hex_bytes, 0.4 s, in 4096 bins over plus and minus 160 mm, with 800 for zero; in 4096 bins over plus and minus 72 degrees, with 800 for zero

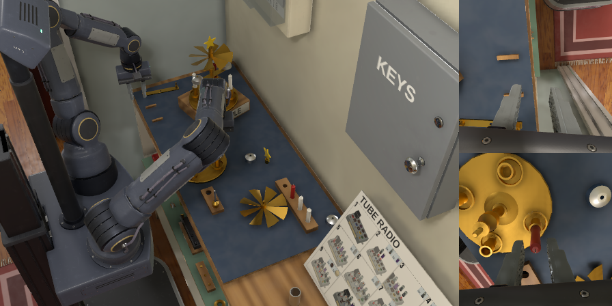R -75 1259 1226, 0 100 -1, 100 1 5, 26. L -351 1250 1465, 0 100 -1, -97 0 -24, 32. Base. Camera 1386, -2 73 69, 100 3 0

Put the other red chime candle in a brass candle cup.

7888A66F1800800800C40800800800800800800B53800800800
